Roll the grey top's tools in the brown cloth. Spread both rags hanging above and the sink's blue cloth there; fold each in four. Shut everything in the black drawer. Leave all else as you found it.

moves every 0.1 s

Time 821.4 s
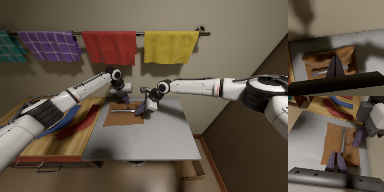C542 R489621347446583509499488599011e583539299 L473623370516597517599484498002e422559296 E500542

R481503501 L499496503501501493500
R481503502 L500497504501501493500
R480504502 L499497504502502493500
R480504502 L499496504502502492500
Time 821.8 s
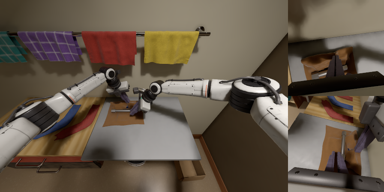C542 R479623348446583509499488599011e575542300 L473621372528594518596473495002e418560294 E500542

R480504501 L499496504501501492500
R481505501e481501502 L500497504501501493500
R483506502 L500497504501501494500
R487509502
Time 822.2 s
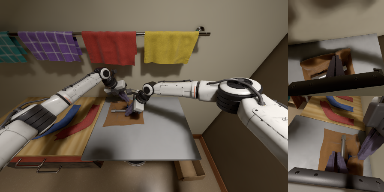C542 R472625348446583509499488599011e567543301 L473620374537591519593463493002e416562293 E500542

R490512501
R493510501
R495507500
R498505500
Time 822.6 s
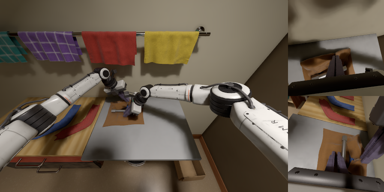C542 R469629349445583510499488599011e563547301 L473620374537591519593463493002e415562293 E500542

hold
hold
hold
L500500503501500500500
L499499506502500500500
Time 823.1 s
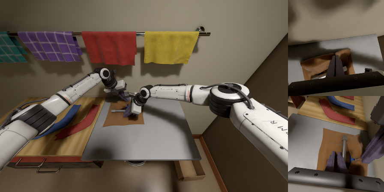C542 R469630349445583510500488599011e563547301 L472620375537591520593464493002e416562293 E500542

L498499508503500499500
L498499509504500499500
L498500510504500500500
L498500510504500500500
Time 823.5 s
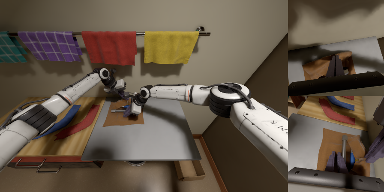C542 R469630349445583510500488599011e563547301 L472620379538589525593464491002e416562293 E500542

L499499509504500500500
L499500506503500500500
L500500503
L500500501
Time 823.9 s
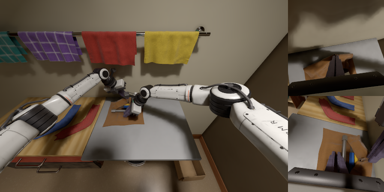C542 R469630349445583510500488599011e563547301 L471620381538588528593464490002e416562293 E500542

hold
hold
hold
hold
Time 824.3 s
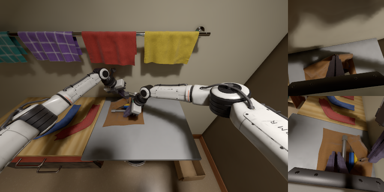C542 R469630349445583510500488599011e563547301 L471619381538588528593464490002e416562293 E500542

hold
hold
hold
hold
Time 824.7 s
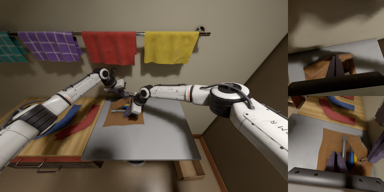C542 R469630349445583510500488599011e563547301 L471619381538588528593464490002e416562293 E500542

hold
R499501500
hold
R498502500
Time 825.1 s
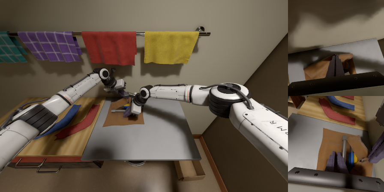C542 R469630349445583510500488599011e562548301 L471619381538588528593464490002e416562293 E500542

R498503500
R498503500500499500503
R499504500500499500507
R499504501
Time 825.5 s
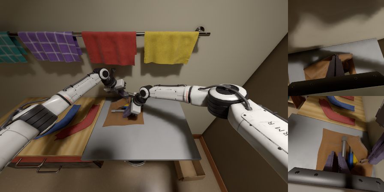C542 R468630349445583509499488599018e562548301 L471619381538588528593464490002e416562293 E500542

R500504501500500499505
R500504502
R500504502500500499505
R501504503
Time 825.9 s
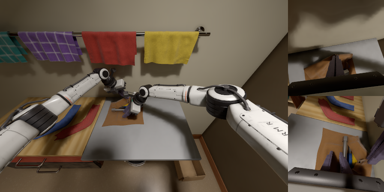C542 R467630350445583509499488599028e560549301 L471619381538588528593464490002e416562293 E500542

R501504502500500500504
R501504503
R501505503500500499505
R500504503
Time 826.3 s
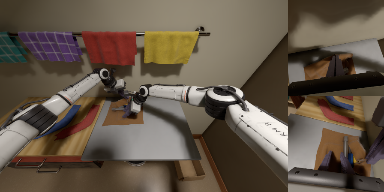C542 R467630351445583509499489599037e560549301 L471619381537588528593464490002e416562293 E500542

R500504502501500499505
R501504503
R501505502500500500505
R500505503
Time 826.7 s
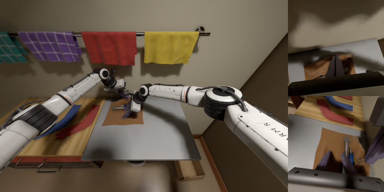C542 R467630352445583509499489599046e559550301 L471619381538588528593464490002e416562293 E500542

R500505502
R501505502501500499500
hold
hold
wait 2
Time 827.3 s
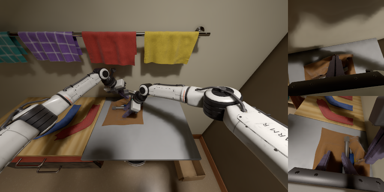C542 R467630353445583509499489599046e559550300 L471619381538588528593464490002e416562293 E500542

R504501500 L500500500
R508498498501500499497 L500499499500500501500
R511492496501500499500 L499498498500500502500
R513487495502500499496 L499497497500500502500
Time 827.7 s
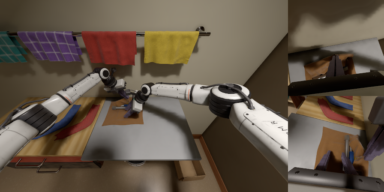C542 R471627351446584510499488599046e563548301 L471619380536589528593466490002e416562293 E500542

R515486493 L499497496
R517486492500501500495 L499498496500499502500
R520489493499505499500 L499498495500499503500
R522494494498510499500e520478498 L499497494500499504500
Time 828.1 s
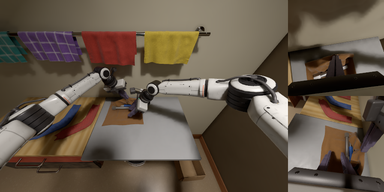C542 R479622348447584513505487599040e573541301 L471618378532590528595469491002e414562293 E500542

R523496493497512499500 L498498493499499504500
R524496493497512499496 L499498493499499504500
R524497493497512498500 L499498493500499504500
R523496493497512498500 L498498493500499504500
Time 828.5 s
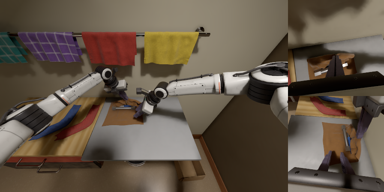C542 R490621345452586520524491597036e581532299 L470617375526592528597475493002e413561292 E500542

R521497494498513499500 L498499493500499503500
R519499495498514500500 L499500493500499503500
R517500495498515499500 L500502492500499504500
R516500495498515499500e507491496 L500502491500499504500
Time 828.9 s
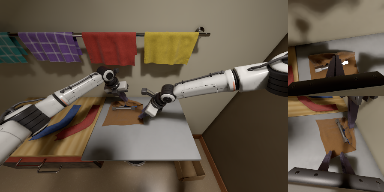C542 R498620343458587528544493589036e584524297 L470617372520594529598481494002e412561292 E500542

R516500495498515500500 L500502491500499504500e497498500
R517500496498516500500 L500502492499499504500
R514500495498516500500 L501502493499499503500
R513501495498516500500 L501503493500499503500
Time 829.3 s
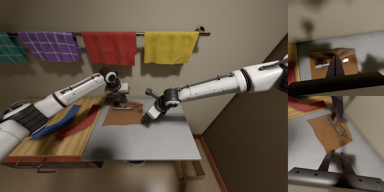C542 R505620341465587535564495576036e588522296 L470618368515595529599486496002e411560292 E500542

R509501496499516501500 L501504495500499503500
R505501496500516503500 L500505497500499503500
R503500497500515503500 L501506497500499503500
R503500497500515503500 L502505497500499503500
